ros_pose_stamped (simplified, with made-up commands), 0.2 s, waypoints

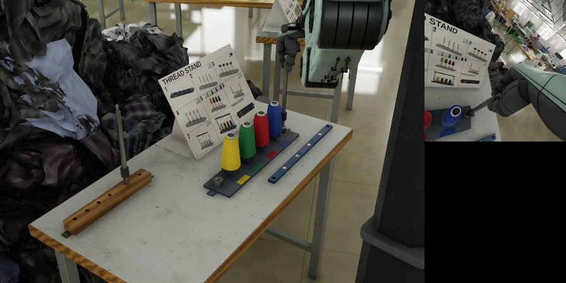R 603 -578 1036, 1 -1 -100, 90 -44 1, 5, tips 19 39 149, 22 72 150, 8 54 78, -14 51 69. Camera -336 761 1695, 60 -62 -51, -72 -69 -1
pose: {position: {x: 0.6031, y: -0.5778, z: 1.0361}, orientation: {x: 0.850, y: 0.527, z: 0.002, w: 0.006}}
gripper: {position: 0.0049}
thumb: {thumb_x: 0.0192, thumb_y: 0.0387, thumb_z: 0.1488}
index: {index_x: 0.0223, index_y: 0.0717, index_z: 0.1496}
middle: {middle_x: 0.0085, middle_y: 0.0537, middle_z: 0.0778}
ring: {ring_x: -0.0135, ring_y: 0.0509, ring_z: 0.0688}

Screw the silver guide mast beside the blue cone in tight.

pose: {position: {x: 0.6032, y: -0.5780, z: 1.0359}, orientation: {x: 0.850, y: 0.527, z: 0.002, w: 0.006}}
gripper: {position: 0.0063}
thumb: {thumb_x: 0.0117, thumb_y: 0.0388, thumb_z: 0.1488}
index: {index_x: 0.0292, index_y: 0.0728, index_z: 0.1496}
middle: {middle_x: 0.0084, middle_y: 0.0534, middle_z: 0.0807}
ring: {ring_x: -0.0135, ring_y: 0.0503, ring_z: 0.0710}
